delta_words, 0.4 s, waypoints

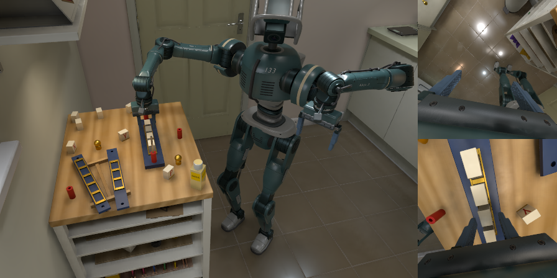R -257 787 1114, -1 100 2, -96 0 -27, 48. L 375 636 840, 0 100 0, -73 0 68, 110. Base. Camera 1845, 1 61 79, 100 -2 0

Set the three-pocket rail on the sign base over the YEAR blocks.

R left 40 up 14 near 26 tipaway 0 L right 0 B500500500
